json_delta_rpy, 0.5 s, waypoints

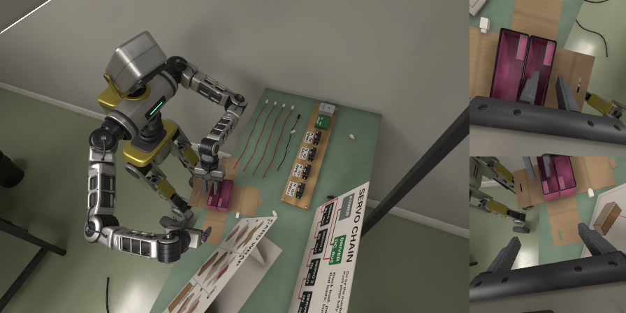R 449 -293 111, -18 56 -81, 95 30 0, 101. L 397 -116 38, 11 -37 -92, -96 -29 0, 31. Base. Camera 788 -470 1015, -33 46 -83, 87 49 -7

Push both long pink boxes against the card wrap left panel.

{"right": {"position": {"x": 0.0, "y": 28.5, "z": -8.6}}, "left": {"position": {"x": -1.6, "y": 3.6, "z": 25.7}, "rotation": {"roll": -0.2, "pitch": -0.1, "yaw": 0.6}}, "base": {"forward": 0.6, "left": 0.1, "turn_left": 0.0}}
